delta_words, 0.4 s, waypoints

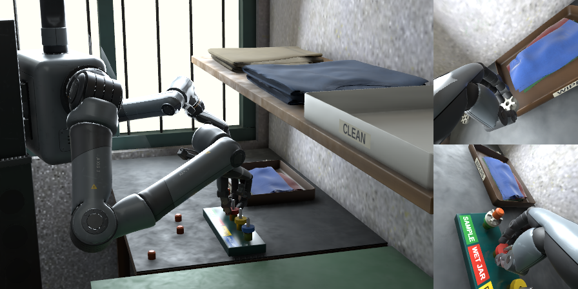R 33 578 1571, 2 100 0, 58 -1 81, 19, tips 17 28 123, 25 62 125, 6 64 124, -14 43 56. L -9 545 1985, 0 100 0, -95 0 -30, 21, tips 17 -26 123, 25 -63 124, 6 -65 124, -14 -43 57. Base. Camera 633, 0 26 97, 100 1 0

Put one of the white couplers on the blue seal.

R right 1 down 11 near 1 tipnear 1 close 15t504533486i499482494m500482492r500500500 L right 1 tipaway 0 close 15t502486496i500506498m500510495r500501500 B500500500
